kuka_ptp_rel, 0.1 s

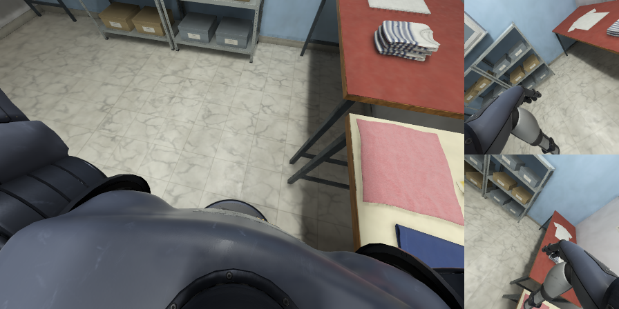R joints 151 1 -107 26 -65 105 -156, 510 -95 599, 0 0 -100, 100 0 0, 96, tips 15 -12 123, 21 106 124, 4 106 125, -13 107 122, -28 104 102. L joints 144 35 -100 53 101 -98 18, 552 306 517, 0 0 -100, -100 0 0, 96, tips 15 12 123, 21 -106 124, 4 -106 125, -13 -107 122, -28 -104 102. Torso joints 569. Base. Head 15 65. Camera 110 16 458, 41 11 -91, 26 -97 0

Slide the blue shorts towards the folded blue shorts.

L: PTP_REL {A1 -0.03, A2 -0.07, A3 -0.01, A4 -0.07, A5 0.00, A6 0.01, A7 -0.01}
SET_base({forward 0.4, left 0.0, turn_left -0.70})
